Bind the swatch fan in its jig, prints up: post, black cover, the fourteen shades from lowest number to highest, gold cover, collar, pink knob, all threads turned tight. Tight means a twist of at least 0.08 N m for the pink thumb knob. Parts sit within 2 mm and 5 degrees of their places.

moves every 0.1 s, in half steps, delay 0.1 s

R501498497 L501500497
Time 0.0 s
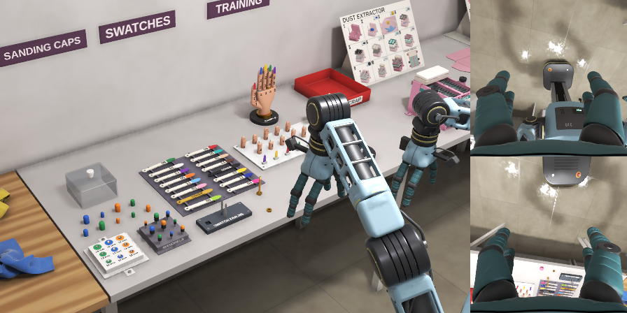C533 R614721563500600500433500426112t519434631i519566631m481566631r481434631e687690568 L548701519500600500567500574112t519566631i519434631m481434631r481566631e575684458

R501496497 L501496497
R501490497e498492501 L501490497e499492503
R501480497e498480501 L501480497e499482503
R502468499e498468501 L501468497e498468501
R502458499e498458501 L503458496e498458501
R501448497e497450499 L503446496e500452504
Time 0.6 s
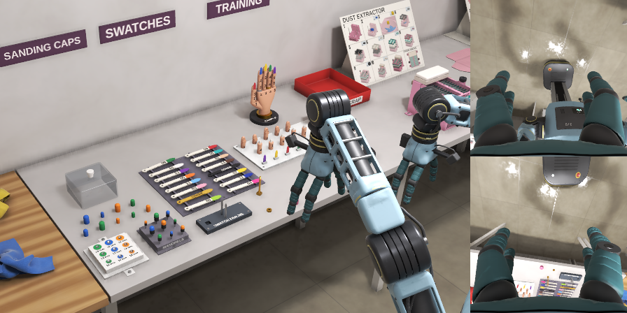C533 R614719563500600500433500426112t519434631i519566631m481566631r481434631e687688568 L548698519500600500567500574112t519566631i519434631m481434631r481566631e575681459

R501438497e496444497 L501438497e507448512
R501434497e496442497 L502434499e516444517
R501434497e496442497 L502434499e515442515
R502438499e498442501 L502438499e506442506
R501442497e498442501 L501442497e496444500
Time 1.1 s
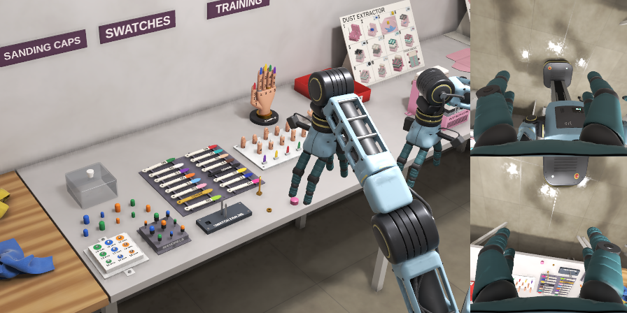C533 R614707563500600500433500426112t519434631i519566631m481566631r481434631e686677568 L548686519500600500567500574112t519566631i519434631m481434631r481566631e577670460

R501442497e498444501 L501444497e495444498
R501442497e498444501 L501444497e498444501
R501440497e498444501 L501442497e502444504
R501440497e497444499 L503440496e506444506
R501442497e497444499 L503442496e502446504
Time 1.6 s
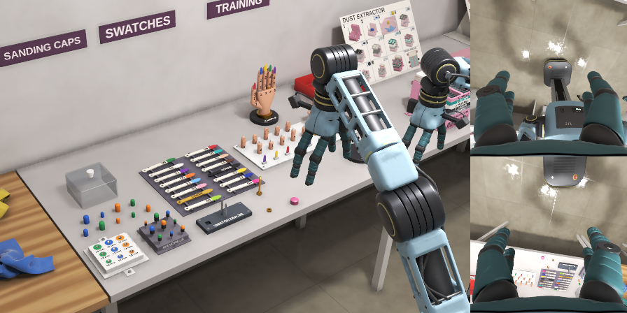C533 R614695563500600500433500426112t519434631i519566631m481566631r481434631e686665568 L548674519500600500567500574112t519566631i519434631m481434631r481566631e577658460

R501446497e498446501 L501444497e496448500
R501444497e498444501 L501444497e496446502
R501442497e498444501 L501442497e499444503
R501442497e500442500 L501442497e500444504
R504442498e500442500 L503442496e499444503
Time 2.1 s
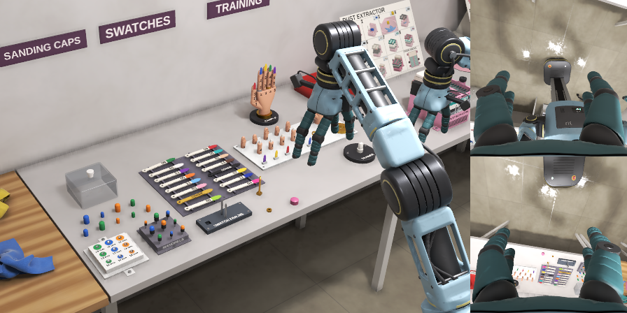C533 R614683563500600500433500426112t519434631i519566631m481566631r481434631e686653568 L548663519500600500567500574112t519566631i519434631m481434631r481566631e577647460

R504442498e498444501 L503442496e499446503
R501442497e498444501 L501444497e496446502
R501442497e497444499 L501442497e499446503
R501442497e497444499 L501442497e497446504
R501444497e498444501 L501444497e496446500
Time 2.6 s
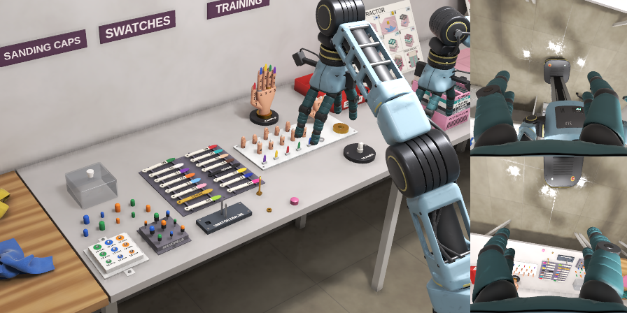C533 R614671563500600500433500426112t519434631i519566631m481566631r481434631e686641568 L548651519500600500567500574112t519566631i519434631m481434631r481566631e577635460

R501444497e498444501 L503444496e493446499
R501444497e498444501 L501444497e494446501
R501446497e498444501 L501446497e487448498
R501452497e501446502 L501452497e487446493
R501462497e502454504 L503462496e488452490
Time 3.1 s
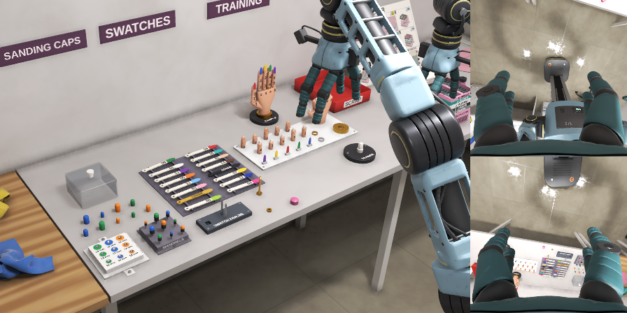C533 R614660563500600500433500426112t519434631i519566631m481566631r481434631e686630568 L548639519500600500567500574112t519566631i519434631m481434631r481566631e577624460

R501472497e501468502 L503472496e494466494
L503484496
hold
hold
hold
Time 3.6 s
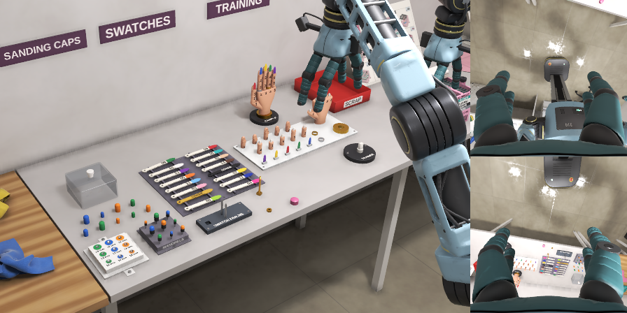C533 R614655563500600500433500426112t519434631i519566631m481566631r481434631e687623568 L548634519500600500567500574112t519566631i519434631m481434631r481566631e575617458

hold
B503499501
B508498503
B515496506
B521494508
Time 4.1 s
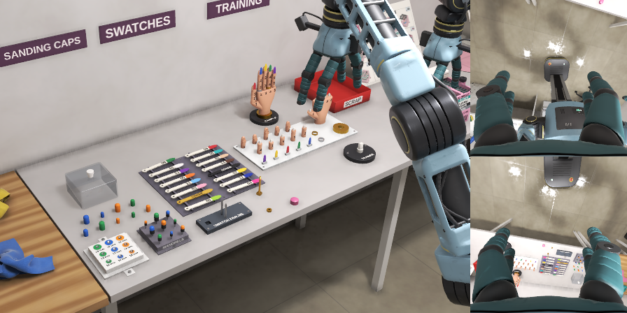C533 R613655564500600500433500426112t519434631i519566631m481566631r481434631e685623570 L547634519500600500567500574112t519566631i519434631m481434631r481566631e574617459

B527492510
B532491511
B537490513
B542489515
R503498496 B546488517
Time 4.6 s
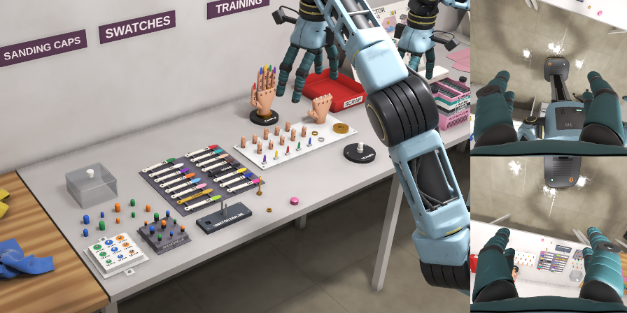C533 R602655574500600500435500424112t519434631i519566631m481566631r481434631e673623584 L538634528500600500564500576112t519566631i519434631m481434631r481566631e566617470

B550487518
B552486519
B555485520
B557485521
B558485521
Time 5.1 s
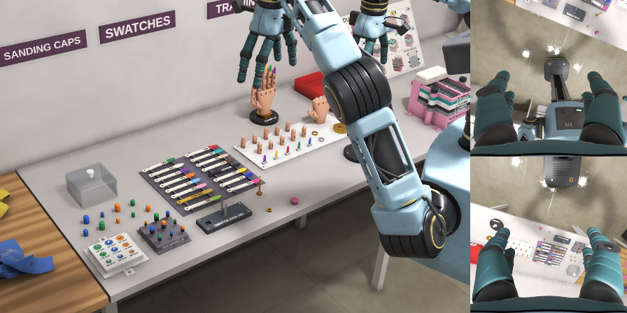C533 R580655593500600500441500420112t519434631i519566631m481566631r481434631e649623608 L519634542500600500559500581112t519566631i519434631m481434631r481566631e551617487

B558485521
B558485522
B557485521
B555485520
B553486519
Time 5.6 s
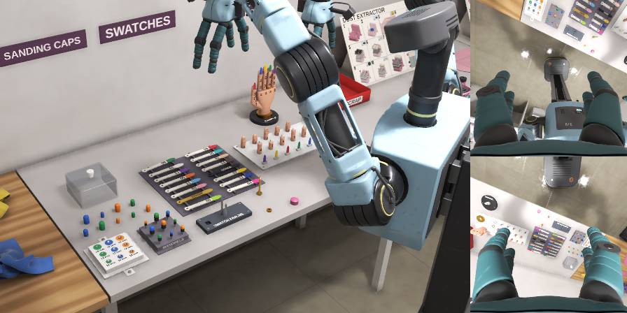C533 R550655615500600500448500415112t519434631i519566631m481566631r481434631e620623634 L493634560500600500552500585112t519566631i519434631m481434631r481566631e532617505

B551486519
B547487518
B543488516
B538490514
B534491512
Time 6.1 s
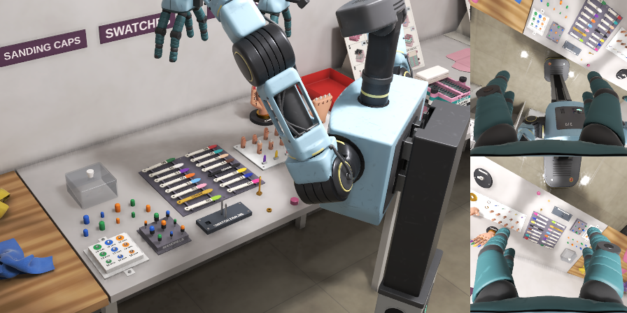C533 R525655631500600500454500411112t519434631i519566631m481566631r481434631e594623654 L472634572500600500546500589112t519566631i519434631m481434631r481566631e515617519

B528492510
B523494508
B517496506
B511497504
hold
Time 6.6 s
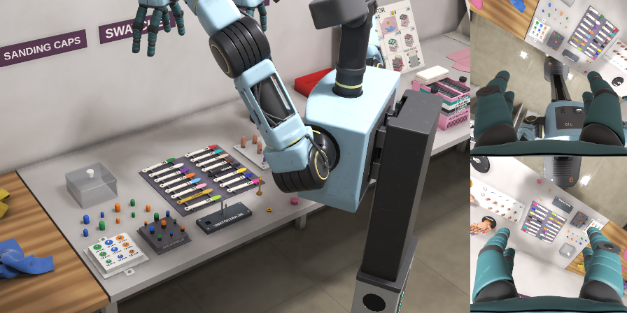C533 R512655638500600500457500410112t519434631i519566631m481566631r481434631e579623664 L461634577500600500543500590112t519566631i519434631m481434631r481566631e505617526

hold
hold
hold
hold
hold
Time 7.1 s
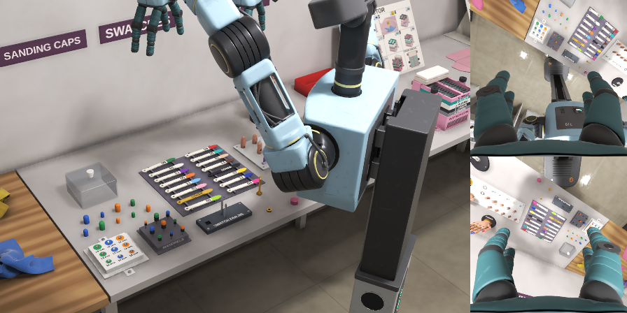C533 R511655638500600500457500410112t519434631i519566631m481566631r481434631e578623665 L460634577500600500542500591112t519566631i519434631m481434631r481566631e504617527

hold
hold
hold
R507512496500486500500t500504500i500496500m500496500r500504500
R509528500500472500500t500512500i500488500m500488500r500512500
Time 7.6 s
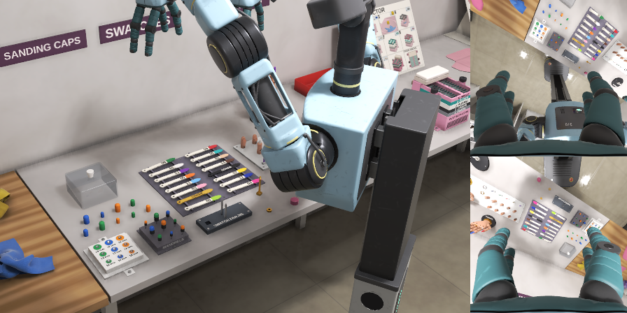C533 R510655639500600500457500410112t519434631i519566631m481566631r481434631e578623665 L460634577500600500542500591112t519566631i519434631m481434631r481566631e504617527

R513552502500454500500t500512500
R516574505500440500500t500511500i500489500m500489500r500511500
R523596506500428500500t500511500i500490500m500490500r500510500 L502500499
R530614505500418500500t500511500i500489500m500489500r500511500
R531624504500410500500t500511500i500489500m500489500r500511500e518560551
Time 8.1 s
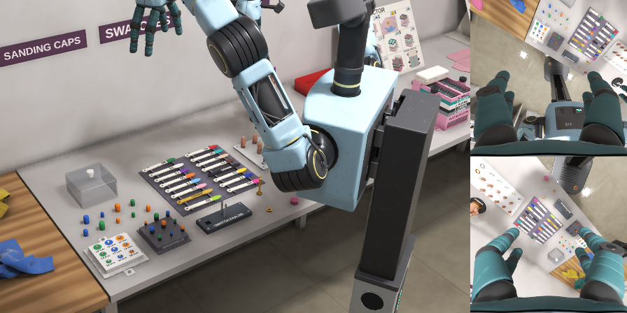C533 R512666640500600500488500401085t519450631i519551632m481551632r481449632e580629671 L460634577500600500542500591112t519566631i519434631m481434631r481566631e504617527

R533630503500402500500t500511500i500490500m500490500r500510500e516562548
R533632503500396500500t500511500i500489500m500489500r500510500e515566546
R533632503500392500500t500512500i500489500m500489500r500511500e514568543
R531632504500390500500t500512499i500489499m500489499r500511499e514568540
R532632505500388500500t500513499i500488499m500488499r500512499e513566534
